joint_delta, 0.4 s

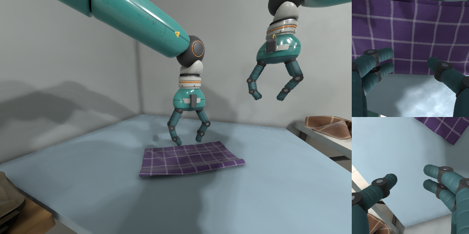R joints 100 78 -64 95 99 -97 0, 519 -312 159, -1 -1 -100, 76 65 -2, 36, tips 0 -27 146, 12 26 147, -12 26 147. L joints 122 22 -101 70 -70 69 -16, 517 -75 31, 0 -1 -100, 10 -100 1, 46, tips 0 32 145, 12 -31 147, -12 -31 147. Torso joints 422. Base. Head -5 15. Camera 194 -8 184, 96 -9 -26, -9 -100 0

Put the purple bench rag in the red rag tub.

R500500500500500500500501t500500500i500500500m500500500 L463476485476477471502501t500500500i500499500m500499500 B500500500 E499500
